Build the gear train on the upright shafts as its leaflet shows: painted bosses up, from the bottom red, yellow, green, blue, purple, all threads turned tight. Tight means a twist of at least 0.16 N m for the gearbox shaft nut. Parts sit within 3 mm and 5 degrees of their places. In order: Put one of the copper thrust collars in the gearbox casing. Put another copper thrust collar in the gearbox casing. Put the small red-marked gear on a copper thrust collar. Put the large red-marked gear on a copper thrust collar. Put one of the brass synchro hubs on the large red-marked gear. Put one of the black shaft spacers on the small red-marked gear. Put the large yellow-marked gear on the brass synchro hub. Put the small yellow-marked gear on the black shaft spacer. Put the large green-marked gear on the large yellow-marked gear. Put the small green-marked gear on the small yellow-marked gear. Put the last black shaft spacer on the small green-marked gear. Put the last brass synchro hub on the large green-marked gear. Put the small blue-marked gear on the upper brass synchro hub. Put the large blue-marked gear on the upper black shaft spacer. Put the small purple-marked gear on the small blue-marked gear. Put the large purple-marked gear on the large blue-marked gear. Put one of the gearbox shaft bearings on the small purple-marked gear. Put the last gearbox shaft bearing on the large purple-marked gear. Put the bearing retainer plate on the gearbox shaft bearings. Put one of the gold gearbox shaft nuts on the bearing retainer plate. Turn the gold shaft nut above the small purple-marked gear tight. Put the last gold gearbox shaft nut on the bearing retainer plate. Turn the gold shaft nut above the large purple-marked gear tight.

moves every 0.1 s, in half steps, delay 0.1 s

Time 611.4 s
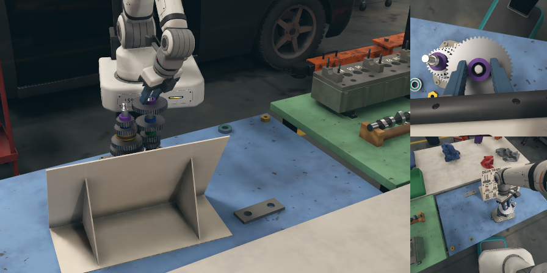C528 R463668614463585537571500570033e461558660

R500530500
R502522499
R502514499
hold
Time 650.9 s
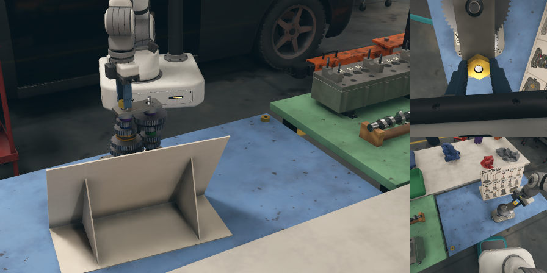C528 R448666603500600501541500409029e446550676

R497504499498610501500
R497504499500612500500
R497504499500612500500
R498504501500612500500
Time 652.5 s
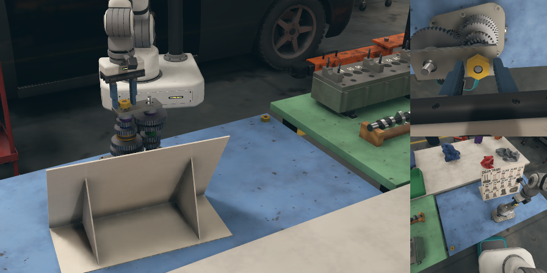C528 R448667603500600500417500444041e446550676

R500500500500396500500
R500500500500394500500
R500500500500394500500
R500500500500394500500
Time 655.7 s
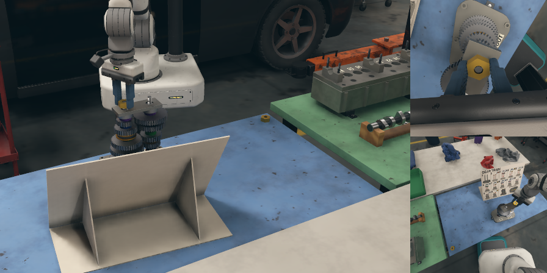C528 R448667603500600500417500555030e446550676

hold
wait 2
R500500500500546500500
R500500500500592500500
R500500500500608500500
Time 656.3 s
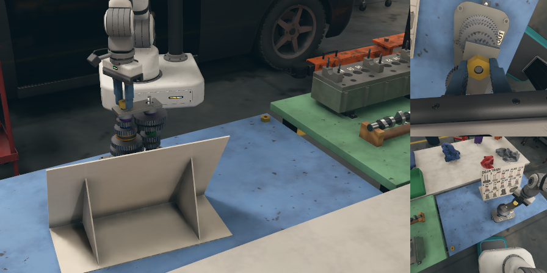C528 R448667603500600500432500574030e446550676

R500500500500608500500
R500500500500608500500
R500500500500608500500
R500500500500608500500
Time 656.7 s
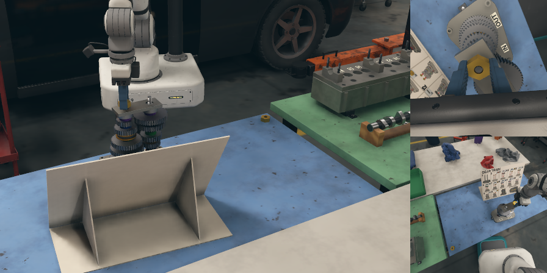C528 R448667603500600500508500600030e446550676

R500500500500608500500
R499500498498608501500
R499500498498608501500
R499500498498608501500
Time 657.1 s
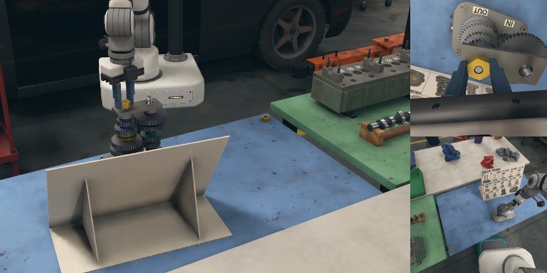C528 R448667603500600500578500563030e446550676

R499500498498608501500
R499500498498608501500
R499500498498608501500
R499500498498608501500
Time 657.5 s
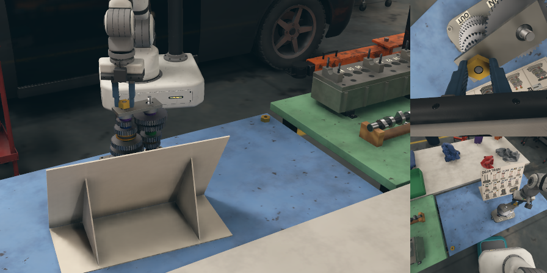C528 R448667603500600500599500486030e446550676

R499500498498610501500
R499500498498610501500
R497500499498608501500
R497500499498608501500
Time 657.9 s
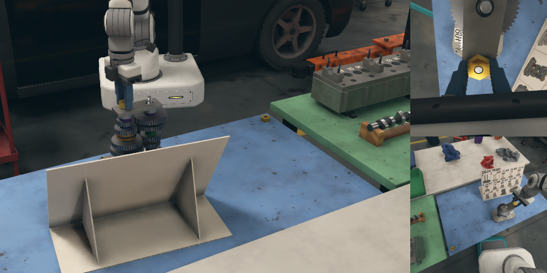C528 R448667603500600500556500417030e446550675

R497500499501608502500
R497500499501608502500
R497500499498608501500
R497500499498608501500
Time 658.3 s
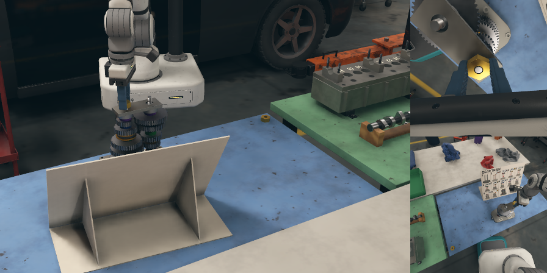C528 R448667603501600500478501402030e446550675

R498500501501608502500
R498500501500608500500
R498500501500600500500
R498500501501564502500
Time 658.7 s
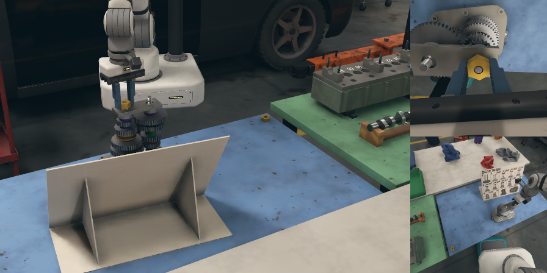C528 R448667603501600500414501449030e446550675

hold
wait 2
R498498501500500500512
hold
hold
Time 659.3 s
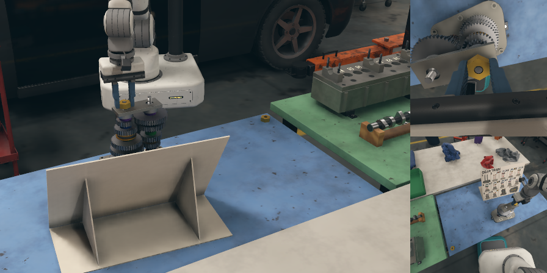C528 R448667603501600500406501466030e446550675

hold
hold
R500500500
R502500499500476500500
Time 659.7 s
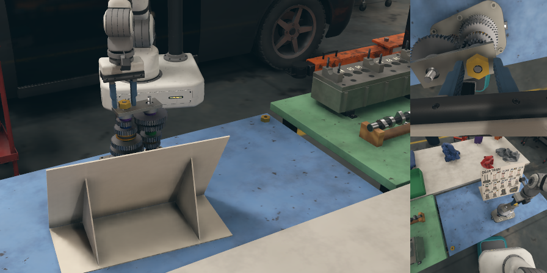C528 R447667603501600500406501466041e446550676

R500500500500432500500
R500500500500404500500
R500500500500396500500
R500500500500394500500
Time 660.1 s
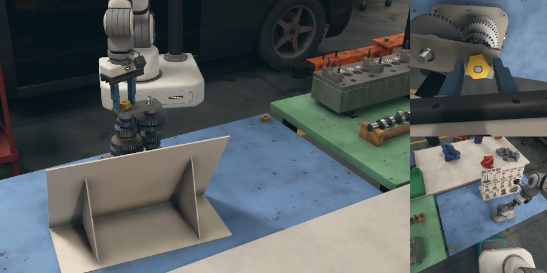C528 R448667603500600500436500423042e446550675

R500500500500394500500
R500500500500394500500
R500500500500394500500
R500500500500394500500
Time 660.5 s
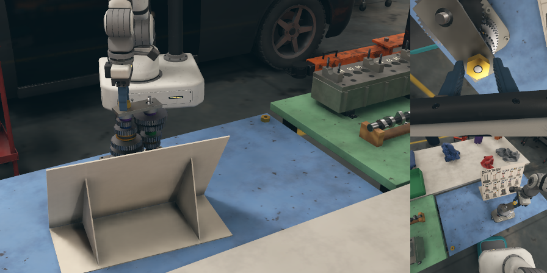C528 R448667603500600500512500401042e446550675

R500500500500394500500
R501500502501394502500
R501500502501394502500
R500498500500394500500
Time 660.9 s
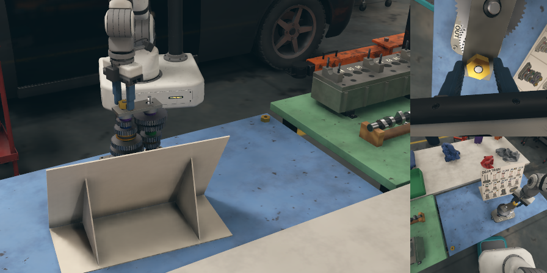C528 R448667603500600500580500440042e446550675

R498498501500394500500
R498500501500394500500
R500500500502394499500
R500500500503394501500
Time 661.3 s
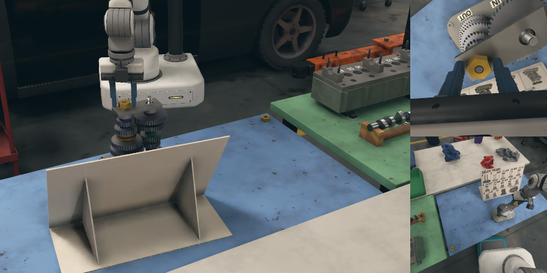C528 R448667603500600500599500516042e446550676

R500500500500394500500
R500500500500394500500
R500500500500394500500
R500500500500394500500
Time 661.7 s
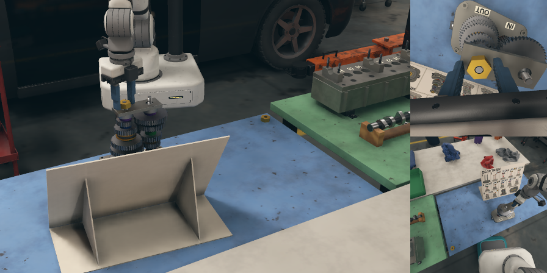C528 R447667603500600500557500582042e446550676

R500500500500394500500
R500498500500394500500
R500500500500394500500
R500500500500394500500
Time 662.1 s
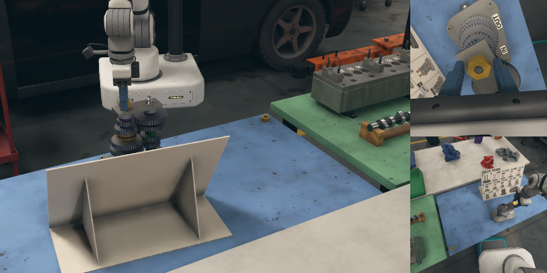C528 R448667603500600500480500598042e446550675

R500500500500394500500
R500498500500418500500
R500500500500460500500
R500500500
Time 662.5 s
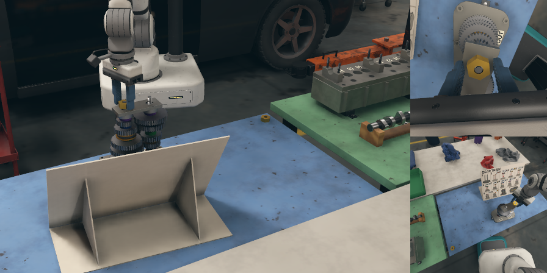C528 R448667603500600500424500565041e446550675

hold
R500500500500502500483
hold
hold
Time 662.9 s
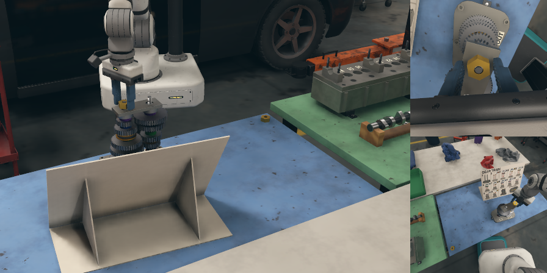C528 R448667603500600500423500564037e446550675

hold
hold
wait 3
R500498500500544500500
R500498500500588500500
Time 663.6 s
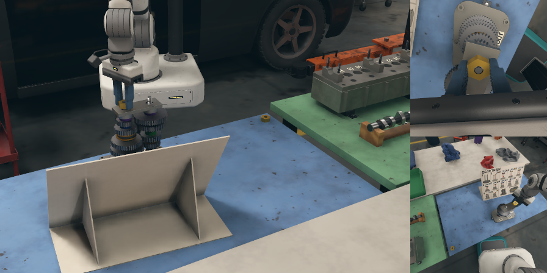C528 R448667603500600500426500567030e446550675

R500498500498604501500
R500498500498606501500
R500498500500606500500
R500498500500606500500
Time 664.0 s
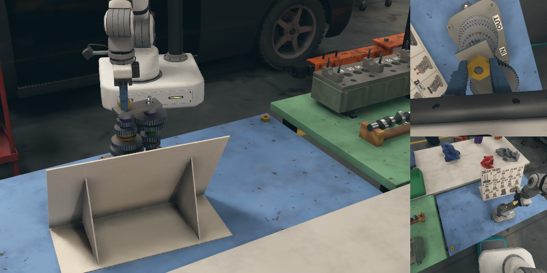C528 R447667603500600500495500600030e446550676

R500498500498606501500
R500498500498606501500
R499498498498606501500
R499498498498606501500
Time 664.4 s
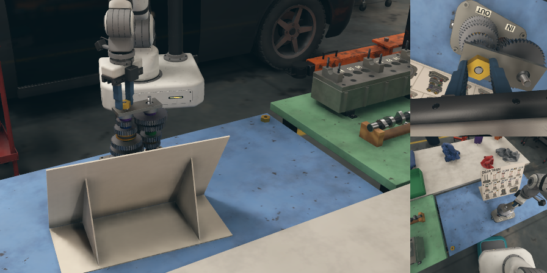C528 R448667603500600500569500573030e446550676

R499498498498606501500
R499498498498606501500
R499498498498606501500
R499498498498606501500
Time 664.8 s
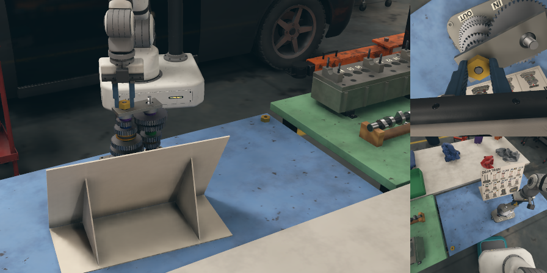C528 R448668603500600500600500501030e446550675

R499498498498606501500
R499498498498606501500
R497498499498606501500
R497498499498606501500
